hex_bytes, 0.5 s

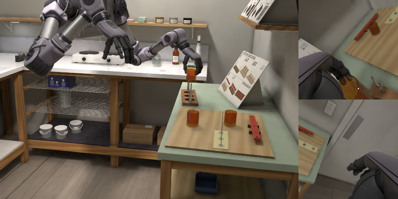R -110 208 1241, 0 100 0, 87 0 -50, 96, tips 15 -12 123, 26 105 124, 5 106 125, -16 106 122, -40 102 103. L 247 389 1897, 0 100 0, -83 0 56, 49, tips 16 -14 124, 23 -78 126, 5 -78 126, -13 -71 122, -33 -72 109. Base. Camera 571, 1 28 96, 100 -2 0

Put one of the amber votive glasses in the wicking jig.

80080080080080080000080080080080080080080080080080080080080080080080680DBFA8008047E3A5C800800800800800800800800800800800800800800800800800800
